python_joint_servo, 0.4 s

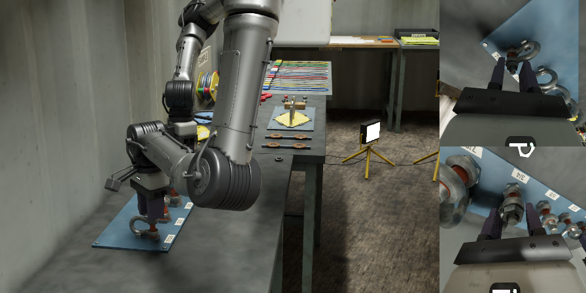R joints 62 40 -120 118 43 -63 -122, 294 -176 110, 0 0 -100, -61 79 0, 45. L joints 3 24 -48 110 18 -93 97, 296 116 76, 0 0 -100, 72 -69 0, 29. Torso joints 761. Base. Camera -77 1221 597, 18 -94 -31, -98 -18 -2
right.servo_j([1.081, 0.702, -2.098, 2.058, 0.752, -1.098, -2.123])
right.gripper.move(0.045)
left.servo_j([0.058, 0.415, -0.835, 1.913, 0.320, -1.628, 1.695])
left.gripper.move(0.029)
torso.move(0.761)
base.move(0.000, 0.000, 0.000)

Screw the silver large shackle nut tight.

right.servo_j([1.218, 0.628, -2.282, 2.060, 0.757, -0.994, -2.684])
right.gripper.move(0.005)
left.servo_j([0.053, 0.410, -0.828, 1.913, 0.315, -1.634, 1.715])
left.gripper.move(0.000)
